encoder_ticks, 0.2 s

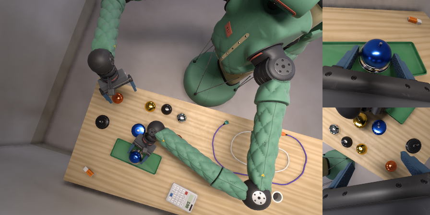R joints 87 20 -65 94 -82 92 -23, 763 116 237, -5 40 -91, 99 14 0, 110. L joints 93 61 -104 117 26 -83 -81, 821 408 34, 71 46 -53, 54 -84 0, 78. Torso joints 498. Camera 667 340 1037, -6 -14 -99, -94 33 1
3035,2275,1308,3112,1112,3091,1781,110,3104,2743,859,3384,2348,1099,1128,78,498

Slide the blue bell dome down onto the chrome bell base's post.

3035,2275,1308,3112,1112,3091,1781,110,3098,2740,858,3382,2342,1100,1133,69,498
